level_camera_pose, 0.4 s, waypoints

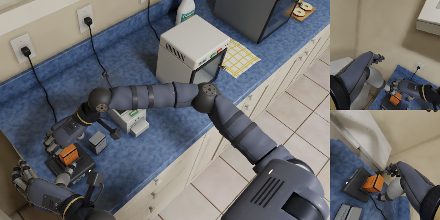R -231 874 459, -27 95 16, -69 -8 -72, 74, tips 15 2 124, 21 91 125, 4 91 125, -12 91 122, -28 93 108. L -217 689 307, -25 50 83, 96 25 13, 96, tips 15 12 123, 21 -106 124, 4 -106 125, -13 -107 122, -28 -104 102. Camera 1023, 8 81 58, 100 -9 0
R442719365473595516431492428074t500500500i500500500m500500500r500500500l500500500 L446672327475550583596525513096t500500500i500500500m500500500r500500500l500500500

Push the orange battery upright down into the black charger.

R456705365469594512431486429074t499501500i500501500
